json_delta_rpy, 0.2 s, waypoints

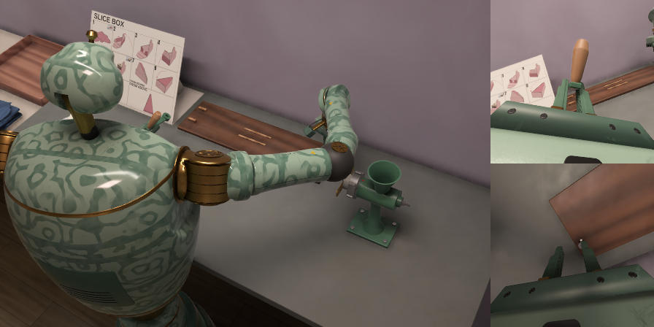R 503 -457 916, 0 -1 -100, 59 81 -1, 34. L 439 80 1024, 86 -49 14, -36 -78 -52, 16. Base. Camera -667 -568 2119, 65 22 -72, 22 -97 -9

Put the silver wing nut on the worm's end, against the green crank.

{"right": {"position": {"x": 13.3, "y": 4.9, "z": 5.5}, "rotation": {"roll": -0.2, "pitch": -0.3, "yaw": -0.6}}, "left": {"position": {"x": -0.4, "y": 0.2, "z": 0.5}, "rotation": {"roll": -0.1, "pitch": -0.1, "yaw": 0.0}, "grip": 0.00}, "base": {"forward": 0.0, "left": 0.1, "turn_left": 0.0}}
